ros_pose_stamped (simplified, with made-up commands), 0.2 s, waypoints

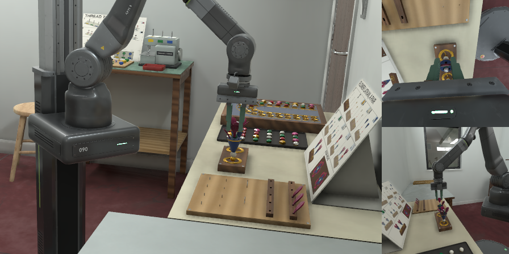R 447 267 125, 0 0 -100, -71 -71 0, 23. Base. Camera 1569 -739 538, -77 58 -27, 59 81 6
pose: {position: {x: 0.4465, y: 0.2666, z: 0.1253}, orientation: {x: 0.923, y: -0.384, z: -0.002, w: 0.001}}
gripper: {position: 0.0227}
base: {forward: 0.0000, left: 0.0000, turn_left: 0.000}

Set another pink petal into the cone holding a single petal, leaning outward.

pose: {position: {x: 0.4465, y: 0.2666, z: 0.1193}, orientation: {x: 0.924, y: -0.383, z: 0.006, w: 0.002}}
gripper: {position: 0.0177}
base: {forward: 0.0005, left: 0.0001, turn_left: 0.000}
